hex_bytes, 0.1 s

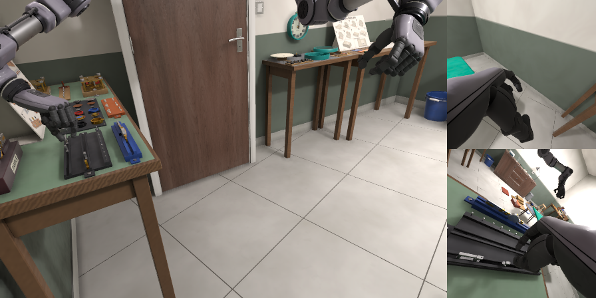R -446 275 651, 15 98 -12, 98 -13 13, 5, tips 15 32 125, 22 61 126, 5 43 74, -11 40 66, -27 37 60. L 303 141 586, -63 77 8, 3 -7 100, 32, tips 15 -14 109, 24 -79 111, 5 -43 74, -11 -40 66, -27 -38 59. Base. Camera 1197, -3 47 88, 100 6 0

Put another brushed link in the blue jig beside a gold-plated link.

7FE7CB84B800800800F35800800800800800800800800800800800800800800800800800800800800800A98800800800800800800800800800800800800800800800800800800
